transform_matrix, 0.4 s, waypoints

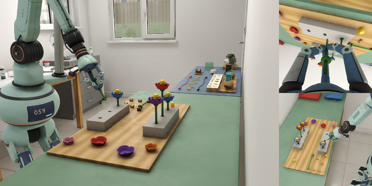R 409 98 156, 57 3 -82, 0 100 4, 4, tips 0 -8 146, 12 7 145, -8 4 146. Base. Camera 1316 -598 406, -67 70 -25, 73 68 -3
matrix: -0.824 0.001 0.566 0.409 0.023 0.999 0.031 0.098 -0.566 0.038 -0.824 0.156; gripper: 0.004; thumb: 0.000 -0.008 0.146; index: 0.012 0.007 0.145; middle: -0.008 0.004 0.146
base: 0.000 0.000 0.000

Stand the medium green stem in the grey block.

matrix: -0.732 -0.029 0.681 0.497 -0.271 0.929 -0.251 0.035 -0.625 -0.368 -0.688 0.143; gripper: 0.000; thumb: 0.000 -0.007 0.145; index: 0.007 0.004 0.142; middle: -0.005 0.005 0.145
